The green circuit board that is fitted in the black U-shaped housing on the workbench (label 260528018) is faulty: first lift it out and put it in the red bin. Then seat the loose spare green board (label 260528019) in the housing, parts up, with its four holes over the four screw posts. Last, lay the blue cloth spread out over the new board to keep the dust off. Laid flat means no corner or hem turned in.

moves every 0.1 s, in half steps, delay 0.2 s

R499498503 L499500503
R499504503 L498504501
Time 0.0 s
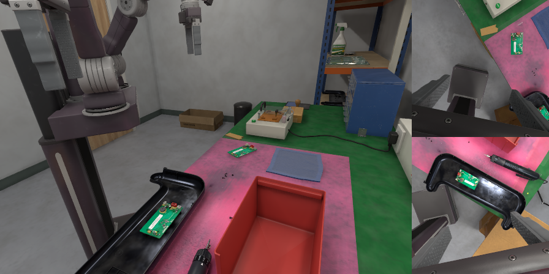C523 R442511341500600500529500404110e422450402 L487511481500600500529500404110e429461501

R499518503e502518499 L498518501e500518500
R498534501e500536500 L498534501e500536500
R498546501e500546500 L499548503e498544501
R499548503e500544500 L499550503e498540501
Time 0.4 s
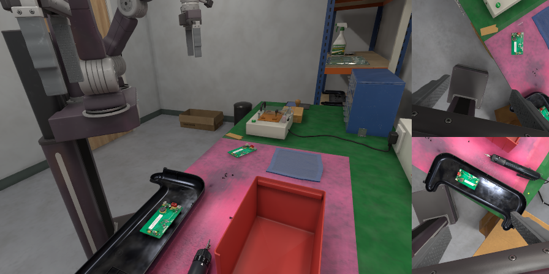C523 R442512341500600500529500404110e422451402 L487512481500600500529500404110e429462501

R499544503e500542500 L499546503e498540501
R499538503e500542500 L498540501e500540500
R498530501e501542497 L498530501e503544498
R498516501e501532497 L498514501e505534497
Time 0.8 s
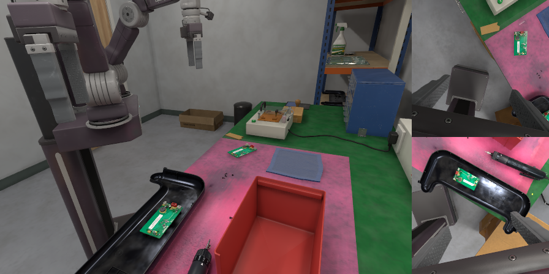C523 R442524341500600500529500404110e422460402 L487524481500600500529500404110e429471501

hold
R499498503
hold
hold
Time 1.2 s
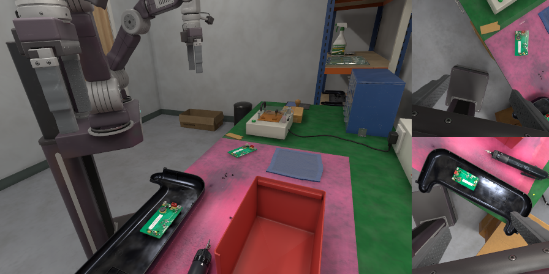C523 R442527341500600500529500404110e422466402 L487527481500600500529500404110e429477501

R506512508500494500500
R513530515500488500494
R524552525500480500500
R533570531499472498489
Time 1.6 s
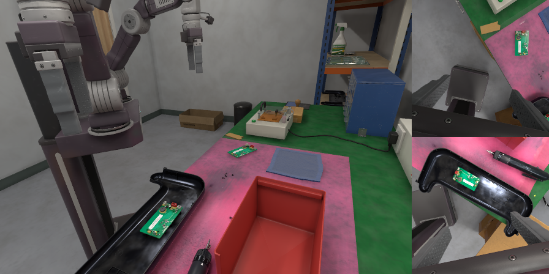C523 R442528342500600500531500405110e422466402 L487527481500600500529500404110e429477501

R538584537499466498500 L499500503
R539590539500464500495
R539592539500462500500
R539594536499460498494
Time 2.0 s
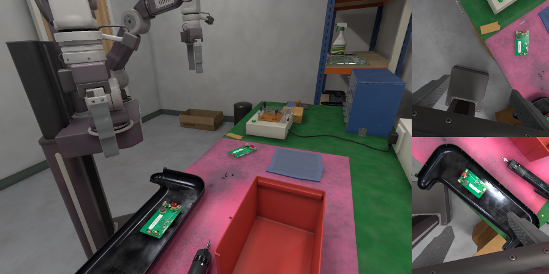C523 R450545349500600500551500414094e423465405 L487527481500600500529500404110e429477501

R536594536499456498500
R535594534499456498495
R534594532502458499500
R533596531502460499497
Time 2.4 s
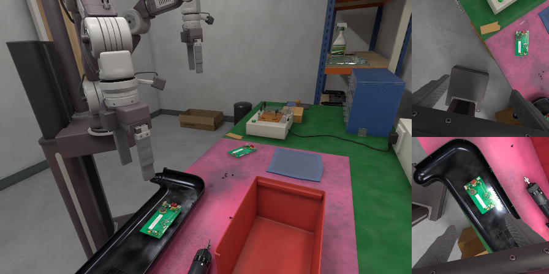C523 R458565356499600500575500434083e427466404 L487527481500600500529500404110e429477501

R527594525499466498500
R519588521499476498500
R511568512499488498500
R503546505
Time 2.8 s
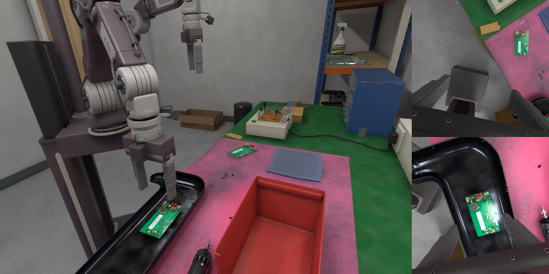C523 R464586362499600500590501456080e436471397 L487527481500600500529500404110e429477501

R498522501
hold
hold
hold
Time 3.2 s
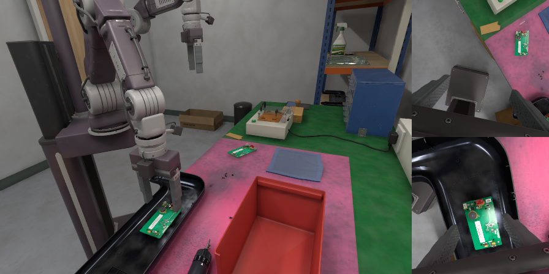C523 R465595363500600500591500459080e441475393 L487527481500600500529500404110e429477501

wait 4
R498496501
hold
R498498501
hold
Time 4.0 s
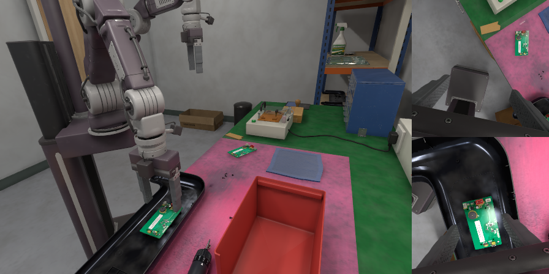C523 R465594363500600500591500459080e441475393 L487527481500600500529500404110e429477501

hold
R501514502500500500497
R502528503500500500495
R502534503
R501534502
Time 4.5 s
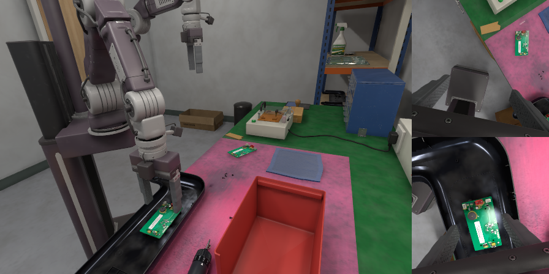C523 R466596363500600500591500458080e442476392 L487527481500600500529500404110e429477501

R501530502
R499524503
R499514503
hold
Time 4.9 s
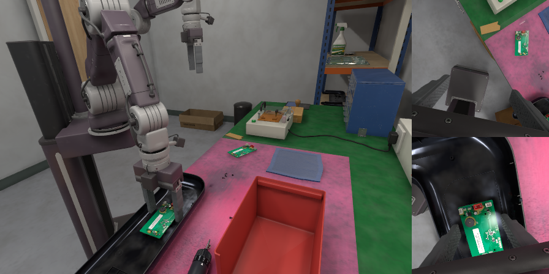C523 R466603363500600500591500458075e445480388 L487527481500600500529500404110e429477501

R498498501
R498498501500498500481
R498498501
hold
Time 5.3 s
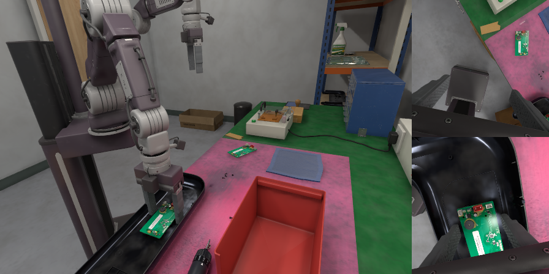C523 R466605363500600500591500459075e446481387 L487527481500600500529500404110e429477501

hold
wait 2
R498498501499500498494
hold
hold
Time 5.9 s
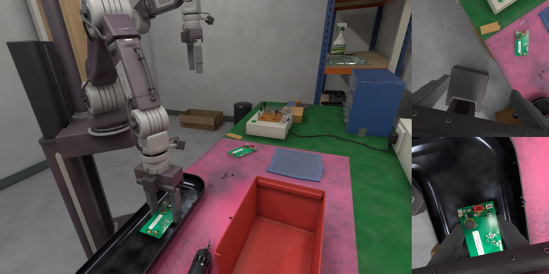C523 R466605363500600500591500459060e446481387 L487527481500600500529500404110e429477501

R498488501
R498474501
R498458501
R501446502500502500500
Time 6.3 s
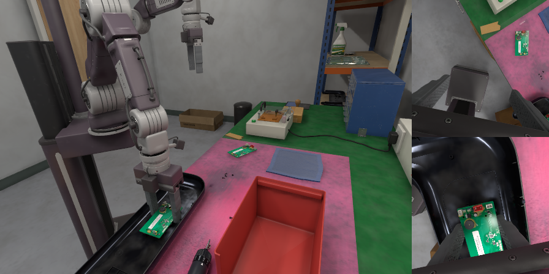C523 R466604363500600500591500459060e446481388 L487527481500600500529500404110e429477501

R509430496503510501500
R522416490506518498500
R541416479508534494500
R559426469509550492500
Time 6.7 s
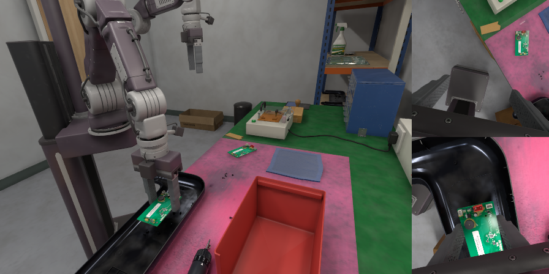C523 R467593363500600500590500457060e441475393 L487527481500600500529500404110e429477501

R568434465510560490500
R570442464511562488500
R572448463510562486500
R573456462507560485500
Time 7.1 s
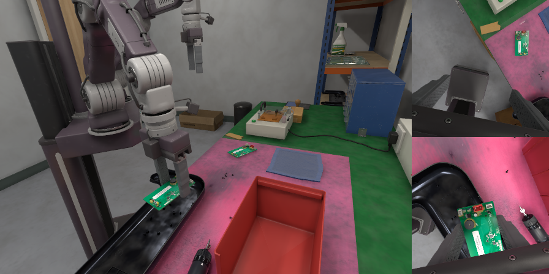C523 R476579358505600504575499434060e440474394 L487527481500600500529500404110e429477501

R579462456504560485500
R585470451503560483500
R589476449501560484500
R592482447499558484500
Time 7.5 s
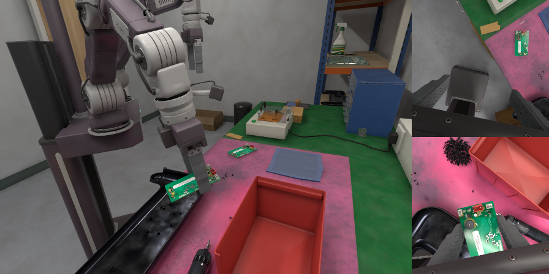C523 R492569350516599506539499408060e444478390 L487527481500600500529500404110e429477501

R594486446497554485500
R594492446497552485500
R588494445494552485500
R579496449493550486500
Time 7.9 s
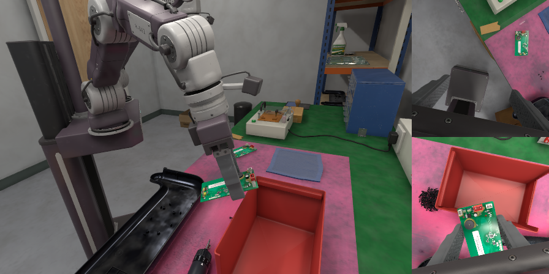C523 R513564337528596497492499400060e451486385 L487527481500600500529500404110e429477501

R559496462495540489500
R539498476495526493500
R520498486497512495500
R505498497498504497500
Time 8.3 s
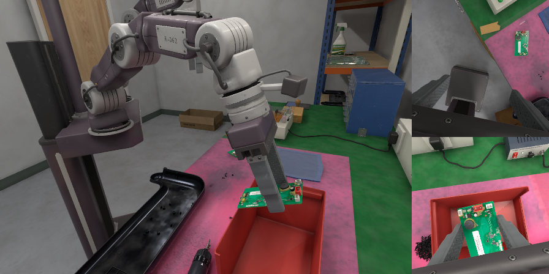C523 R530563327532593484459498409060e461499382 L487527481500600500529500404110e429477501

hold
hold
hold
hold
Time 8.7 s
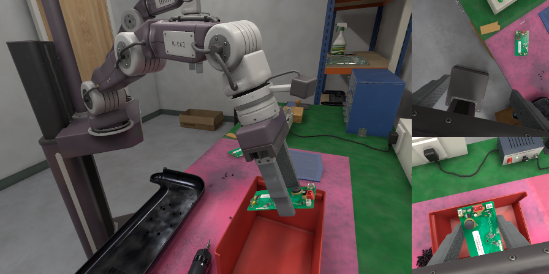C523 R532563325533592480453498412060e462502382 L487527481500600500529500404110e429477501

R498514501501500502500
R498534501
R497564502502500503500
R497584502503500505500
